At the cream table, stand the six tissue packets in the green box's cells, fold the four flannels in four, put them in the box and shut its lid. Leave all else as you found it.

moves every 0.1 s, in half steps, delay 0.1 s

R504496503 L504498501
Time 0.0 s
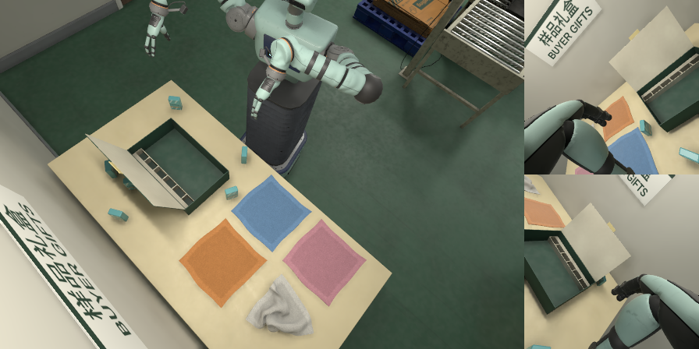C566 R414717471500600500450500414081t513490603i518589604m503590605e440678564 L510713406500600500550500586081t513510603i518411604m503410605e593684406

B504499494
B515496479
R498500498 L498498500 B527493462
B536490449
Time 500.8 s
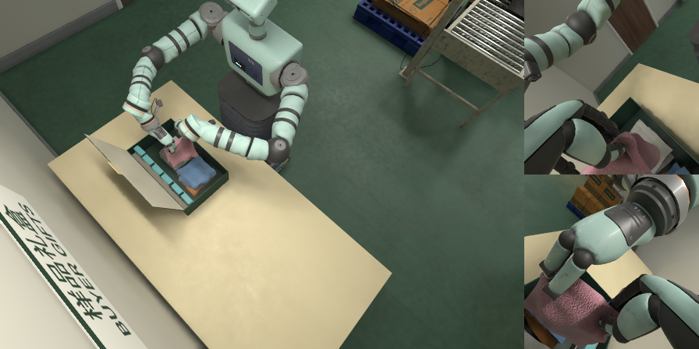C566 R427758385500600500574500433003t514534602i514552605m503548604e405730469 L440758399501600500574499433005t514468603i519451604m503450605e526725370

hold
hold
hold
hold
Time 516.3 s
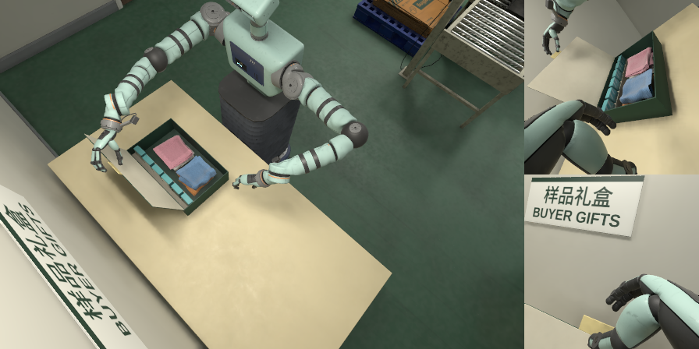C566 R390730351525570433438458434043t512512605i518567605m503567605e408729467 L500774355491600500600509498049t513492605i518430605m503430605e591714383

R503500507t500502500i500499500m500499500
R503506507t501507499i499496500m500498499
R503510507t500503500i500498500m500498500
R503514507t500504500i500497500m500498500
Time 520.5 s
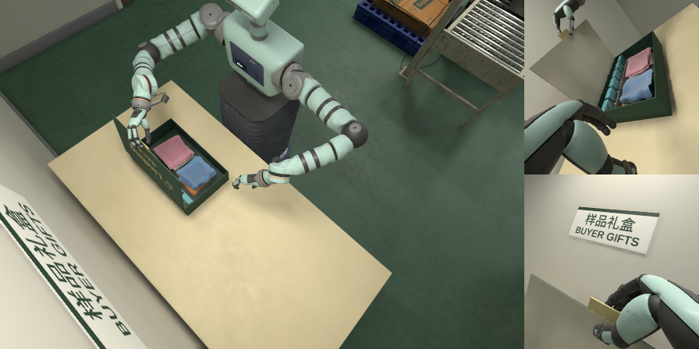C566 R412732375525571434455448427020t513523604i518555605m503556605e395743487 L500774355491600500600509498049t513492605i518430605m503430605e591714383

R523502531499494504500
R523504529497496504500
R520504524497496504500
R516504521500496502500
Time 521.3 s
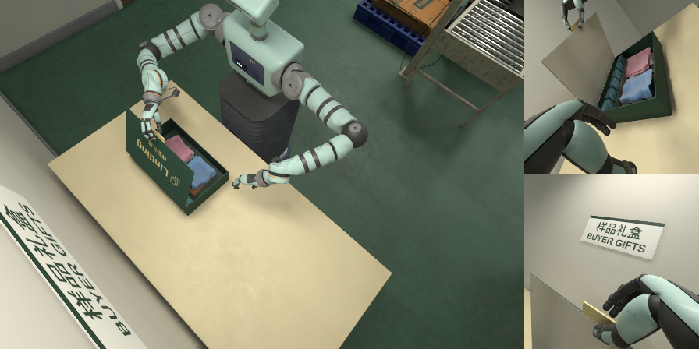C566 R419735384525571434462445426020t513523604i518555605m503556605e393747493 L500774355491600500600509498049t513492605i518430605m503430605e591714383

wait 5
R498496502
hold
hold
hold
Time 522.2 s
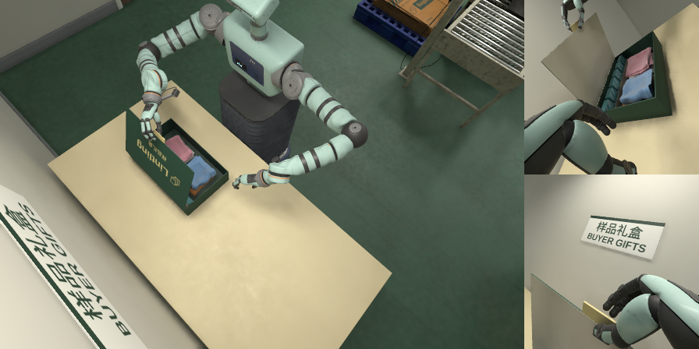C566 R419735383525571434462445426020t513523604i518555605m503556605e393747493 L500774355491600500600509498049t513492605i518430605m503430605e591714383

R505500507
R508502512500498502500
R511502516
R514504521498496502500
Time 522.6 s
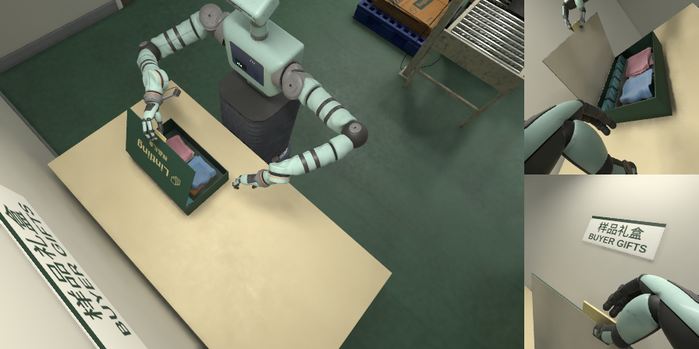C566 R420736385525571434463444426020t513523604i518555605m503556605e393748494 L500774355491600500600509498049t513492605i518430605m503430605e591714383

R520508524497496504500
R523512529497496506500
R527516532497494506500
R526518533497494506500
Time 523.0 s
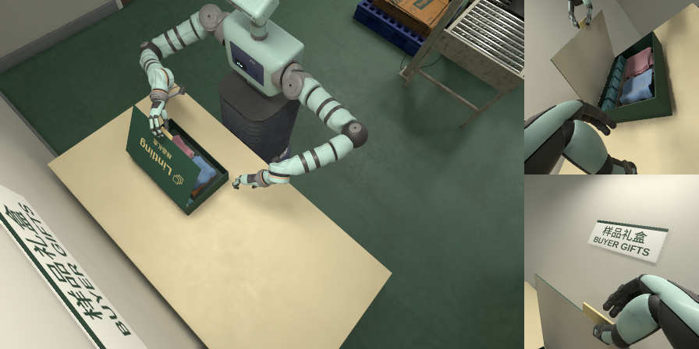C566 R426739391525571434468441426020t513523604i518555605m503556605e393752498 L500774355491600500600509498049t513492605i518430605m503430605e591714383

R526520535497494504500
R526524533497492504500
R527526532497494506500e501518525
R527528532497494507500e504520523
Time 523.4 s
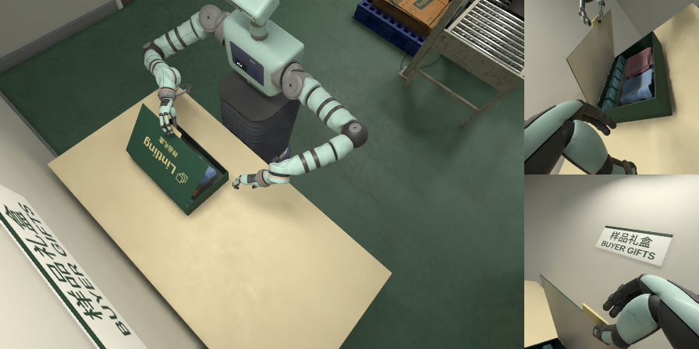C566 R432745397525570433473439426020t513523604i518555605m503556605e393758504 L500774355491600500600509498049t513492605i518430605m503430605e591714383

R527530532498494510500
R525530529498496510500
R523532527496496509500
R521534526496496509500
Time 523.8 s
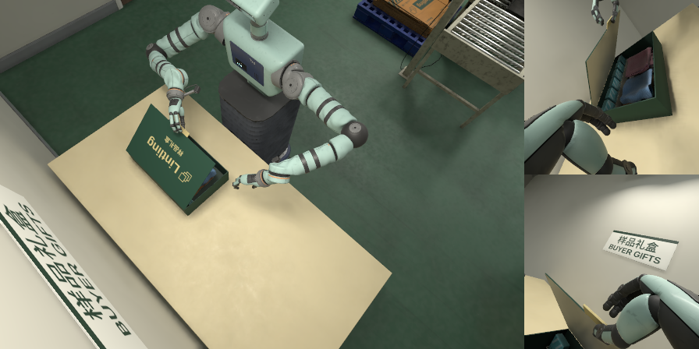C566 R437751403522570433480436426021t513523604i518555605m503556605e395762507 L500774355491600500600509498049t513492605i518430605m503430605e591714383

R519536526496498509500
R518538524496498509500
R518540522496496509500
R517540519497496507500
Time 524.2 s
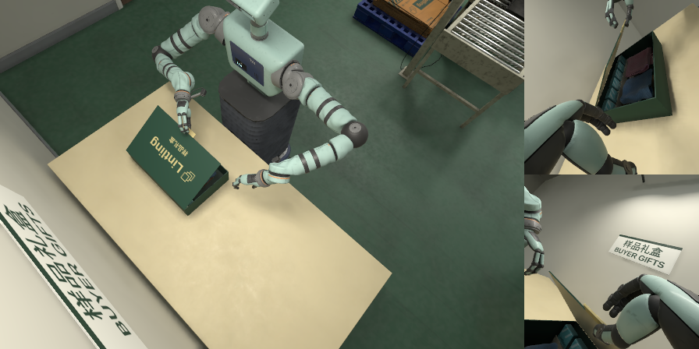C566 R441760407518570431486432428021t513522604i518555605m503556605e398770513 L500774355491600500600509498049t513492605i518430605m503430605e591714383

R513540519497498507500t499501500
R511538516495498507500
R512536514495498507500
R510534512497498507500
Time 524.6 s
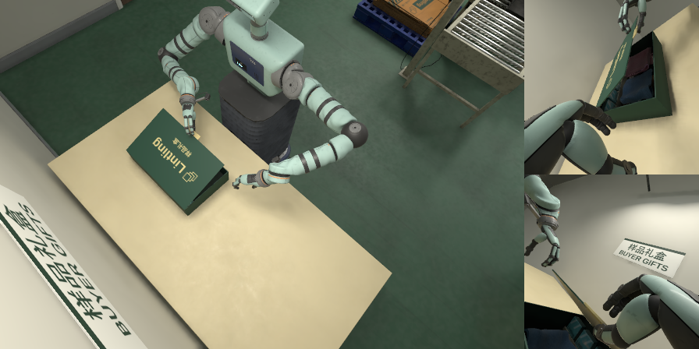C566 R444769411516568429492429430020t513523604i518555605m503556605e403777519 L500774355491600500600509498049t513492605i518430605m503430605e591714383

R508532512497498507500
R506532509497498506500
R505528507497498506500t500501500e511510516
R503526507495498505500e510510514
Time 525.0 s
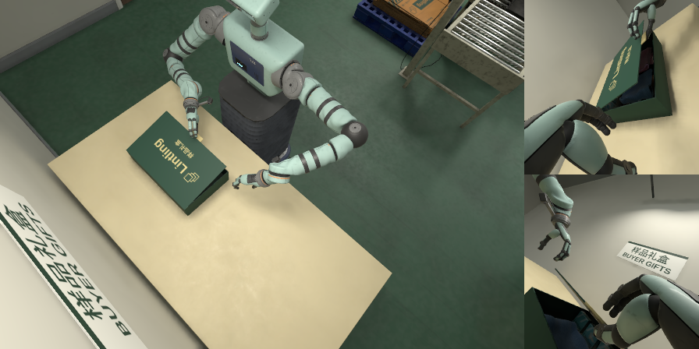C566 R446777412513567427496427432020t512523605i518555605m503556605e407782523 L500774355491600500600509498049t513492605i518430605m503430605e591714383

R502524509
R505522507497500504500
R503518505497500504500
R503516505497498504500
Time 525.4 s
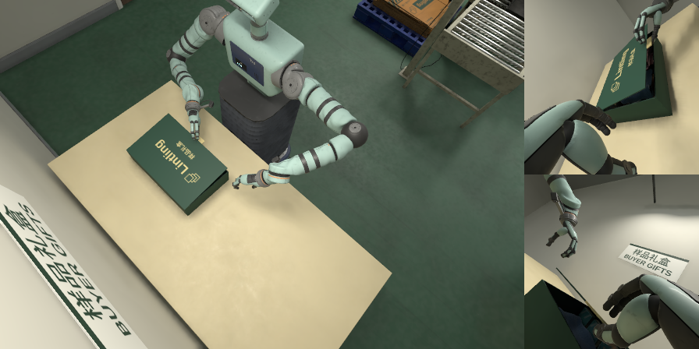C566 R447783413511566426499425434020t512523605i518555605m503556605e410784527 L500774355491600500600509498049t513492605i518430605m503430605e591714383

R501516504
R499514504498500502500
R499512504498500502500
R501510504
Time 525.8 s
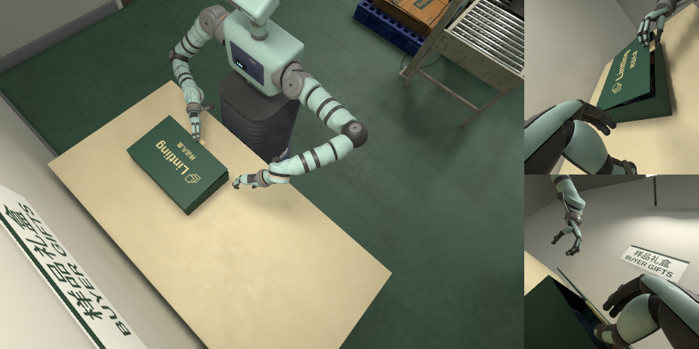C566 R447787413511565425501424435020t513523605i518555605m503556605e413786528 L500774355491600500600509498049t513492605i518430605m503430605e591714383

R501508504498500502500
R500508502
R500508502500498502500
R499506504
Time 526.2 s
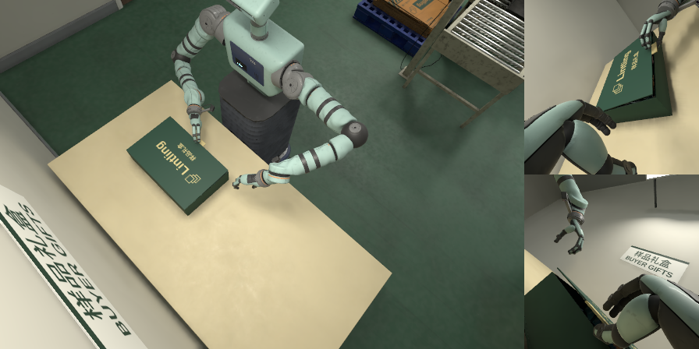C566 R447789413510564424502423436020t513523605i518555605m503556605e415788530 L500774355491600500600509498049t513492605i518430605m503430605e591714383

R499504504498500502500
R500504502
R500504502
R502504502500500502500
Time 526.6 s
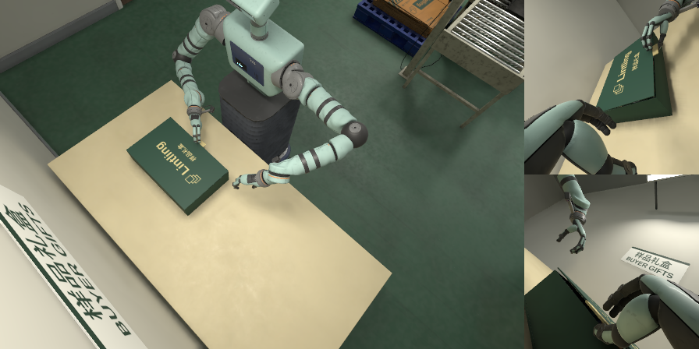C566 R447791414510564423503423436020t513523605i518555605m503556605e416789530 L500774355491600500600509498049t513492605i518430605m503430605e591714383

R502504502
R500504502
Rt500500499
R500500502
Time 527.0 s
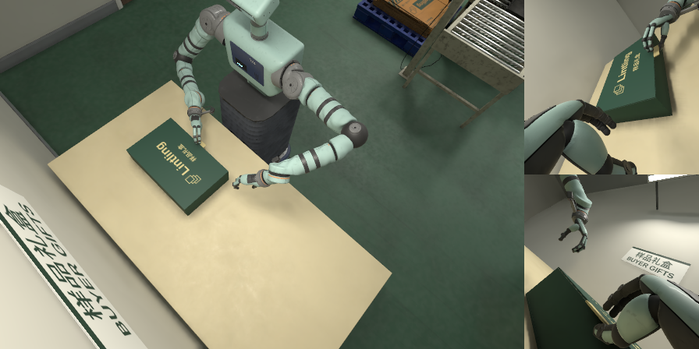C566 R447792414509564423504423436020t513523605i518555605m503556605e417789531 L500774355491600500600509498049t513492605i518430605m503430605e591714383

hold
Rt500499500
Rt500500501
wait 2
R499498504
R499500504
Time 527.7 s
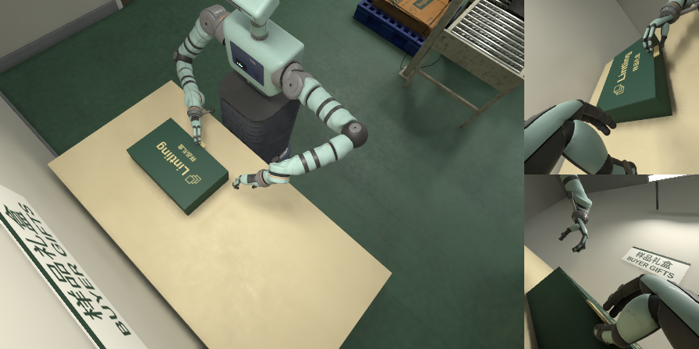C566 R447793413509564423504423436020t513523605i518555605m503556605e417790531 L500774355491600500600509498049t513492605i518430605m503430605e591714383

R500502502
R502502502
R502500502498500500500
R500500502
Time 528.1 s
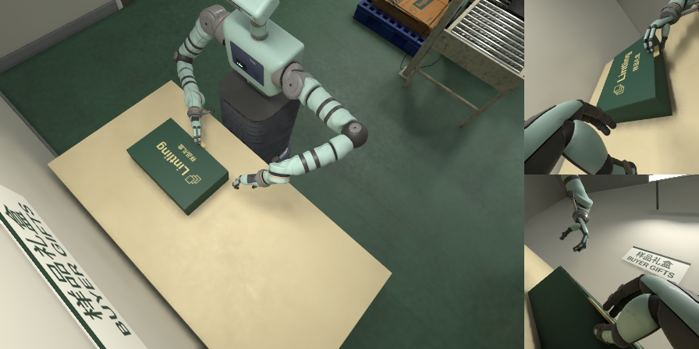C566 R447794414509564423504423436020t513523605i518555605m503556605e418790531 L500774355491600500600509498049t513492605i518430605m503430605e591714383

R500500502
R499500504
R499502504
hold
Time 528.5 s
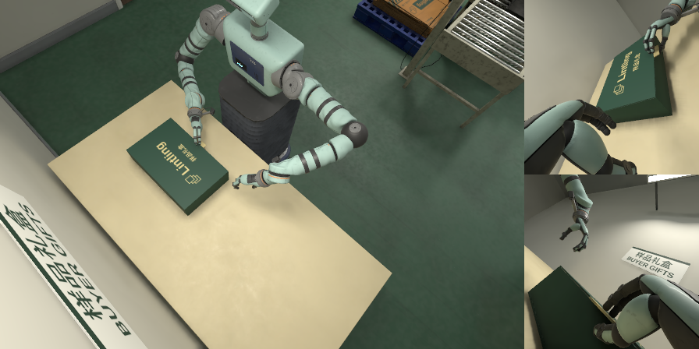C566 R447794414509563423504422437020t513523605i518555605m503556605e419791532 L500774355491600500600509498049t513492605i518430605m503430605e591714383

R500502502
hold
R500502502m500498500
hold
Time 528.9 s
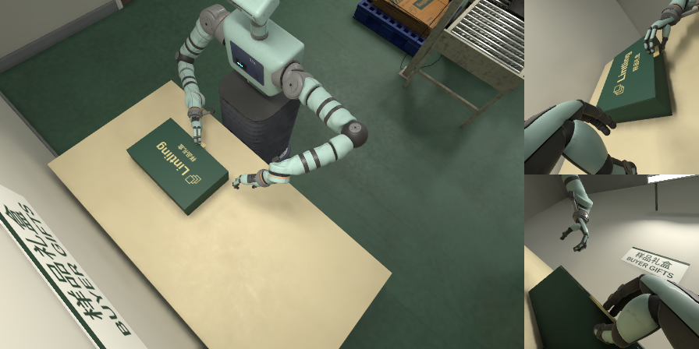C566 R447794414509563423504422437021t513523605i518556605m503557605e419791532 L500774355491600500600509498049t513492605i518430605m503430605e591714383

Rm500497500
Ri500499501
Rt500497500i500502501m500499500
R500500500i500503500m500500499
R500498500t500498500i499502500m500499499
R500496502t500495500i499505500m500503500
R501494506t500498500i500501500m500502500
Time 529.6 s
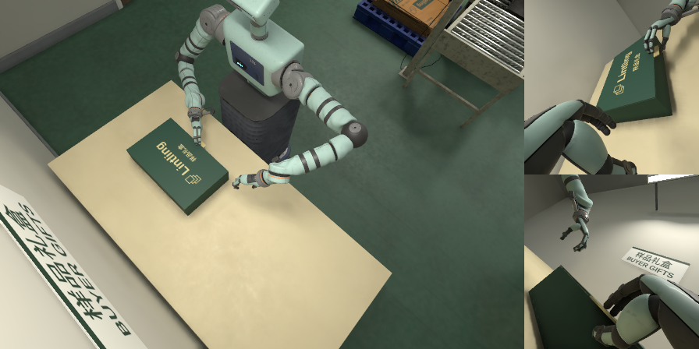C566 R447794414509563423504422437025t512521605i517559606m503557605e419791532 L500774355491600500600509498049t513492605i518430605m503430605e591715383

R502494513t500494500i500505500m500507500
R503494519t500499500i501500500m500502500
R501494525t500494500i500506500m500506500
R501494529t500499499i500501499m500501500
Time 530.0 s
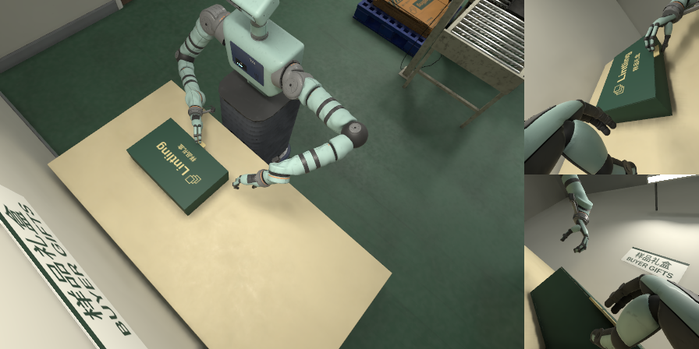C566 R447794416509563423504423437033t512517605i518562606m503562605e419791534 L500774355491600500600509498049t513492605i518430605m503430605e591714383

R498492534t500493499i500506499m500506500
R493490535t500493500i500506500m500506500
R490490531502500502500i500506500m500506500
R487488526506500503500
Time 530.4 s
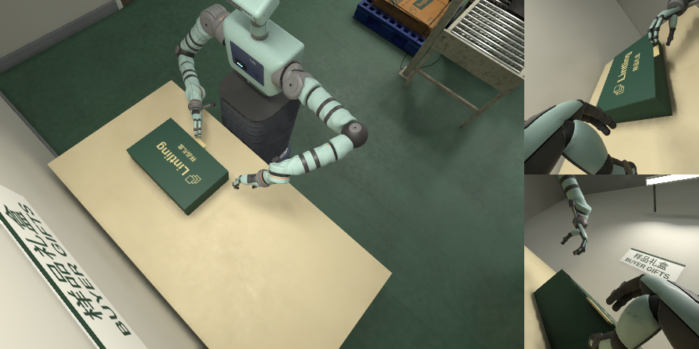C566 R446792423509563423504423437046t512510604i518569605m503569605e418789540 L500774355491600500600509498049t513492605i518430605m503430605e591714383

R482484531507502503500
R475478536509504504500
R468474541513502505500e447440522
R464470542516500503500e437424523
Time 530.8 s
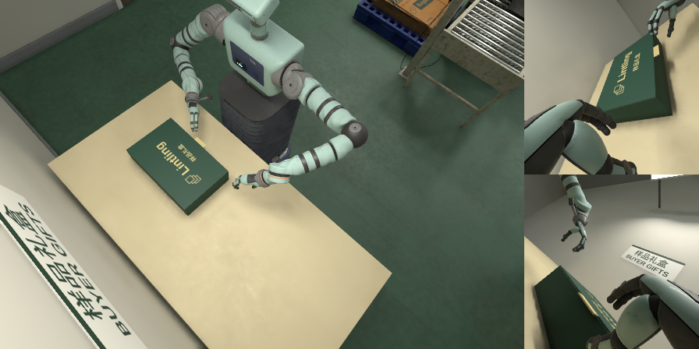C566 R441788431506570429505428430050t512508605i518570605m503571605e409779547 L500774355491600500600509498049t513492605i518430605m503430605e591714383

R458468541518500501500
R454468540518500501500
R452468540518498503500
R454468540520498504500
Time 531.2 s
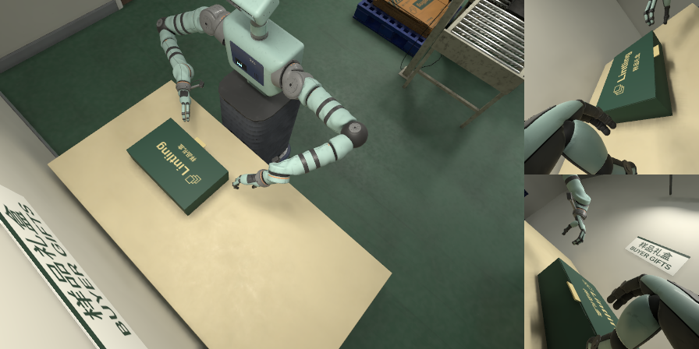C566 R432783440505578438506437422050t512508605i518570605m503571605e399764552 L500774355491600500600509498049t513492605i518430605m503430605e591714383

R452470538520500502500
R451474535518500501500
R449480531518498501500
R446486528520498502500
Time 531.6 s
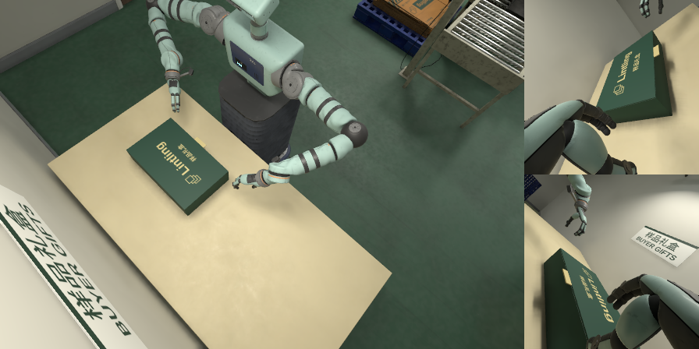C566 R421778448504586450508450414050t512508605i518570605m503571605e393739557 L500774355491600500600509498049t513492605i518430605m503430605e591714383

R443488530520500502500
R443488530518500501500
R443486530518500503500
R443486530518502503500
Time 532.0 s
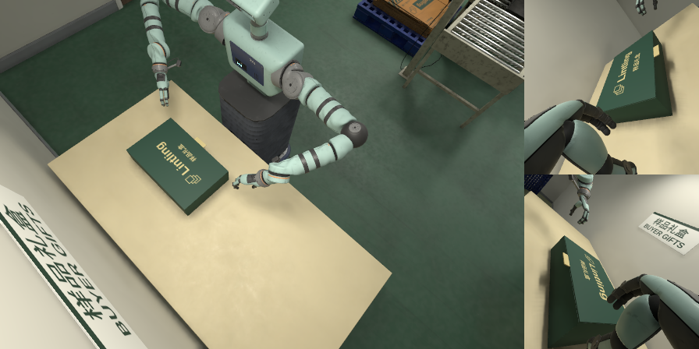C566 R408776455504593463509463408050t512508605i518570605m503571605e393718559 L500774355492600500600508498049t513492605i518430605m503430605e591714383

R444486528518502501500
R448488527518500501500
R461490523516498501500
R472492517512498500500
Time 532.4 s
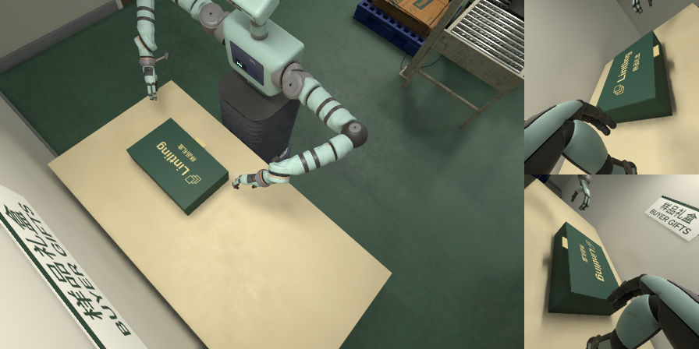C566 R396773461502597475508475403050t512508605i518570605m503571605e396707560 L500774355491600500600509498049t513492605i518430605m503430605e591714383

R486494510
hold
R502496502
hold
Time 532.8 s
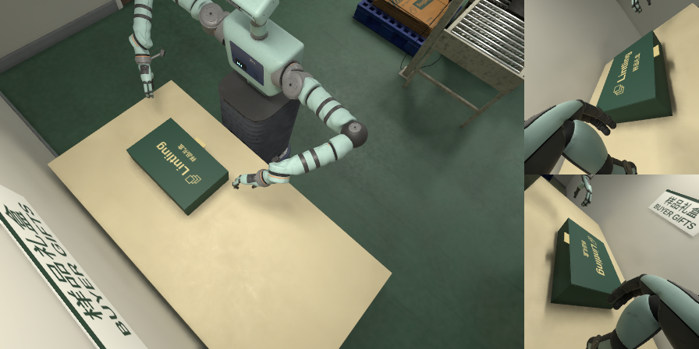C566 R393773463502598479509479403050t512508605i518570605m503571605e397707561 L500774355492600500600508498049t513492605i518430605m503430605e591714383

hold
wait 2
R502500500
hold
hold
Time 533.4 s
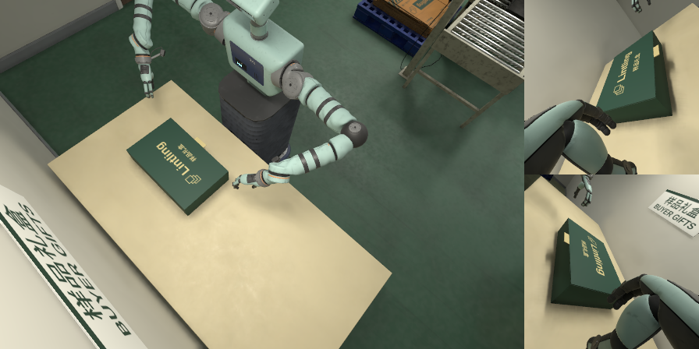C566 R393773463502598479509479403050t512508605i518570605m503571605e397707561 L500774355492600500600508498049t513492605i518430605m503430605e591714383

hold
hold
hold
hold
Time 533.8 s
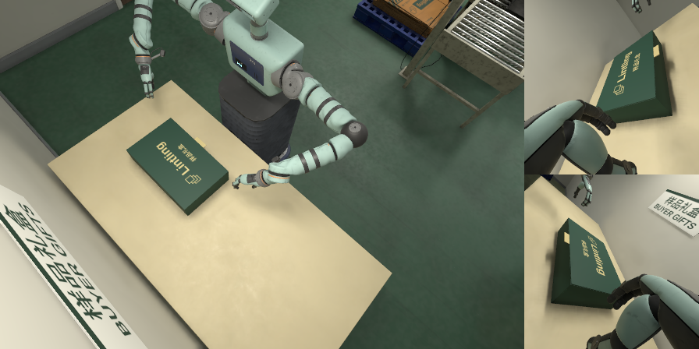C566 R393773463502598479509479403050t512508605i518570605m503571605e397707561 L500774355492600500600508498049t513492605i518430605m503430605e591714383

hold
hold
hold
hold
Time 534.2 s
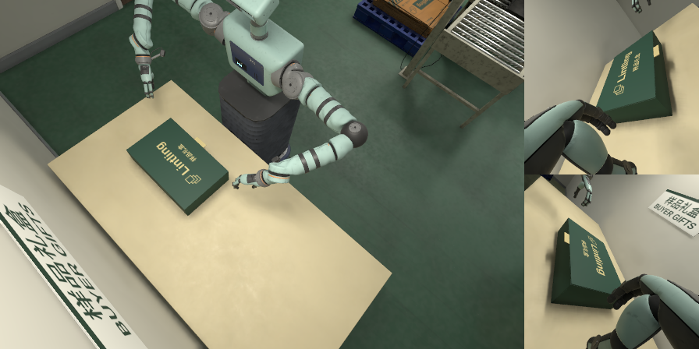C566 R393773463502598479509479403050t512508605i518570605m503571605e397707561 L500774355492600500600508498049t513492605i518430605m503430605e591714383

done
